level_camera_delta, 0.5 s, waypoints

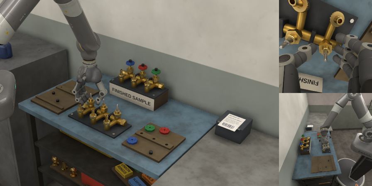R -205 844 1485, 0 100 0, -94 0 34, 42, tips 0 -33 176, 30 31 178, 0 32 178, -30 31 178. Base. Camera 917, 1 48 88, 100 -2 0

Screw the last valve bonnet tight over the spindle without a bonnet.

R500500500500505500480t500508500i500491500m500491500r500492500 B500500500
